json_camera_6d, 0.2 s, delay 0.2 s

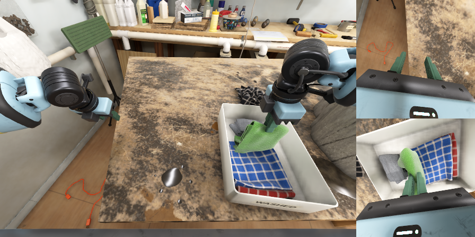R 286 26 424, 14 68 72, -13 73 -67, 8. L -263 -6 513, 4 32 95, 100 6 -6, 50. Base. Head 0 47. Camera 482, 0 -68 -73
{"right": {"position": [0.286, 0.026, 0.424], "rotation": [0.982, -0.002, -0.189, -0.128, 0.730, -0.671], "gripper": 0.008}, "left": {"position": [-0.263, -0.006, 0.513], "rotation": [0.074, -0.945, 0.318, 0.997, 0.059, -0.058], "gripper": 0.050}, "base": [0.000, 0.000, 0.000], "head": [0.000, 0.821]}

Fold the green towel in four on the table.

{"right": {"position": [0.284, 0.051, 0.406], "rotation": [0.982, 0.000, -0.191, -0.131, 0.727, -0.674], "gripper": 0.006}, "left": {"position": [-0.263, -0.006, 0.514], "rotation": [0.074, -0.945, 0.318, 0.997, 0.059, -0.058], "gripper": 0.050}, "base": [0.000, 0.000, 0.000], "head": [0.000, 0.823]}
